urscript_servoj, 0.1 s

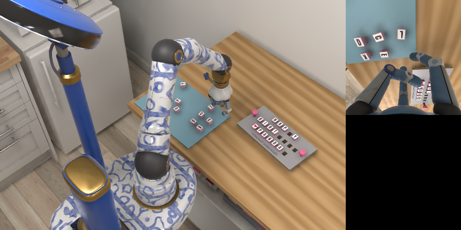R joints -38 37 -28 105 25 43 33, 507 134 69, 2 1 -100, 80 -59 1, 36, tips 0 29 102, 21 12 147, -21 12 147. Torso joints 581. Base. Camera -415 -717 1513, 40 50 -76, 75 -66 -5
servoj([-0.6558, 0.6502, -0.4812, 1.8250, 0.4376, 0.7475, 0.5752])
rq_move(190)
set_thumb([0.000, 0.029, 0.102])
set_index([0.021, 0.012, 0.147])
set_middle([-0.021, 0.012, 0.147])
set_torso([0.581])
set_base([0.000, 0.000, 0.0000])

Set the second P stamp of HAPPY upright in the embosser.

servoj([-0.7359, 0.6250, -0.4092, 1.8394, 0.3726, 0.7381, 0.4861])
set_thumb([0.000, 0.028, 0.102])
set_middle([-0.022, 0.013, 0.147])
